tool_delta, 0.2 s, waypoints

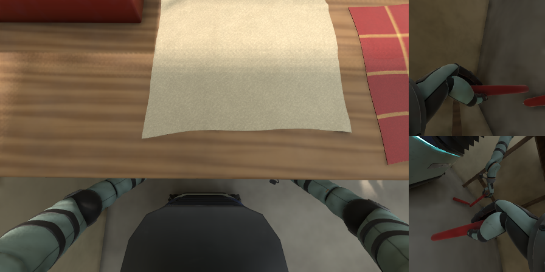R 175 803 65, -26 95 18, -95 -28 12, 16, tips 11 24 104, 17 51 105, 3 55 104. L -229 826 178, -39 87 31, -39 15 -91, 17, tips 13 -23 104, 17 -53 105, 3 -52 105. Base. Head 0 46. Camera 1014, 0 97 23, 100 0 0

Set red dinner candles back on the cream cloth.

R500500500501501500485t500513496i499496499m500493497 L502506514501497499485t501486496i499511496m501504498 B500500500 E498499
